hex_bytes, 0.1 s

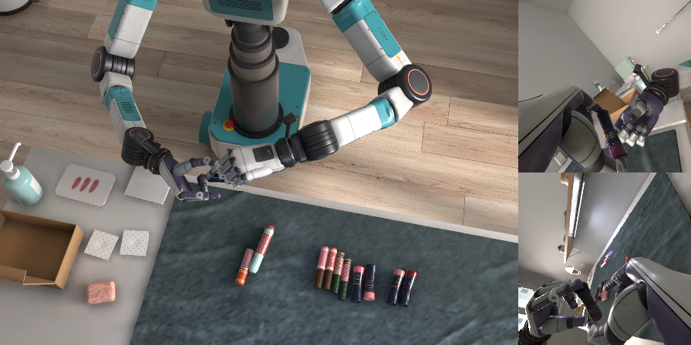R -133 1213 610, 97 -23 -2, 4 25 -97, 32, tips 15 12 122, 15 83 123, 6 37 87, -9 31 78, -18 32 70. L -106 1189 607, -60 78 -18, 75 63 20, 46, tips 15 -2 122, 15 -90 122, 6 -37 86, -8 -31 78, -18 -32 70. Camera 1326, -2 89 46, 100 3 0

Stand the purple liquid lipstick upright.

7FC7FF835800800800A5C8028127FD800800800800800800800800800800800800800800800800800800AAA80880A80C800800800800800800800800800800800800
